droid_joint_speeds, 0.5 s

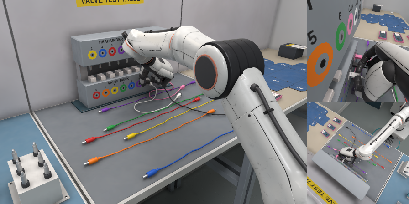R joints 3 45 57 -61 64 95, 893 -164 903, 48 2 -88, 4 -100 0, 0, tips 23 51 154, 28 80 157, 9 64 89, -14 61 80, -32 59 72. Torso joints 357. Base. Camera 37 313 1312, 77 -45 -45, -49 -87 1

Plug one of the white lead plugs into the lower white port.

[-0.02, -0.17, 0.39, -0.30, -0.28, 0.36, 1.00, 0.004, 0.005, 0.000, -0.005, 0.001, -0.002, -0.002, -0.004, 0.034, 0.000, -0.008, 0.028, 0.003, -0.006, 0.026, 0.000, 0.000, 0.000, 0.000]
